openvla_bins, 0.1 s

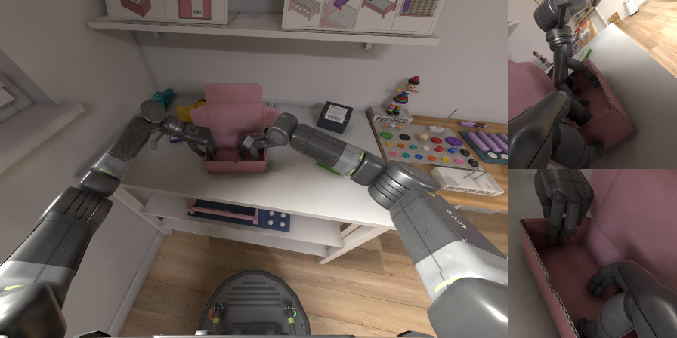R -25 -39 655, -17 69 71, -58 -65 49, 40, tips 15 19 124, 24 75 126, 6 74 126, -10 41 66, -21 39 59. L -163 -50 640, 21 57 79, -98 13 17, 6, tips 15 -30 123, 24 -51 125, 6 -51 125, -10 -44 56, -22 -42 51. Base. Head 0 46. Camera 515, 0 -61 -79

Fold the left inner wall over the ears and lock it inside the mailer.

128 123 122 130 128 127 142 128 128 128 128 128 128 128 129 128 128 128 128 128 128 128 128 126 126 128 128 128 22 128 128 128 128 127 128 128 127 128 128 128 128 128 128 128 128 128 128 128 128
